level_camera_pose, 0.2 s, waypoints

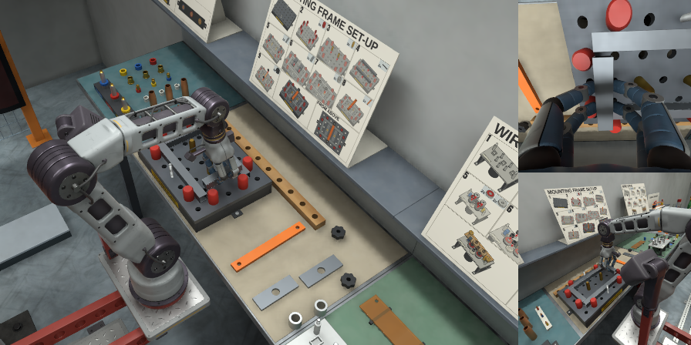R -101 1050 976, 8 100 5, -57 0 82, 18, tips 18 -17 146, 18 17 146, -18 17 146, -18 -17 145. Base. Camera 1161, 0 73 68, 100 0 0
R475763494508600505443500582018t500500500i500500500m500500500r500500500 B500500500

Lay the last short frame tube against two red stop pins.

R475766494508600505443500582004t500531483i500457472m500459474r500541475
